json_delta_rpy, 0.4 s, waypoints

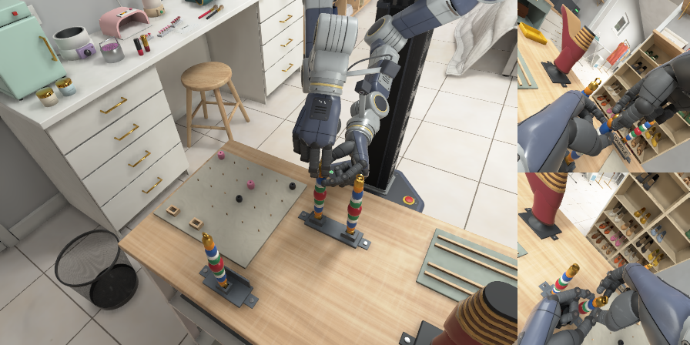R 558 48 192, 0 -1 -100, 97 23 0, 23, tips 14 28 124, 24 66 125, 6 66 125, -10 40 66, -22 39 59. L 556 48 155, 85 -50 -17, -51 -86 0, 5, tips 15 -34 124, 15 -63 125, 7 -45 63, -10 -43 56, -22 -42 51. Base. Camera 992 237 652, -55 -45 -71, -55 83 -9

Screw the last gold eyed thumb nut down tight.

{"right": {"position": {"x": 0.6, "y": -0.9, "z": 0.4}, "rotation": {"roll": 0.2, "pitch": -0.1, "yaw": 45.8}, "thumb": {"thumb_x": 0.1, "thumb_y": -0.1, "thumb_z": 0.1}, "index": {"index_x": -0.2, "index_y": -0.4, "index_z": -0.1}, "middle": {"middle_x": 0.0, "middle_y": 0.6, "middle_z": 0.4}, "ring": {"ring_x": 0.0, "ring_y": -0.1, "ring_z": 0.0}, "little": {"little_x": 0.2, "little_y": 0.0, "little_z": 0.0}}, "left": {"position": {"x": 0.3, "y": 0.2, "z": 0.0}, "grip": 0.00, "thumb": {"thumb_x": 1.1, "thumb_y": -14.3, "thumb_z": -4.6}, "index": {"index_x": 2.0, "index_y": 12.6, "index_z": -4.0}, "ring": {"ring_x": -0.3, "ring_y": 0.5, "ring_z": -0.2}, "little": {"little_x": 0.4, "little_y": 0.0, "little_z": -0.1}}, "base": {"forward": -0.1, "left": 0.1, "turn_left": 0.0}}
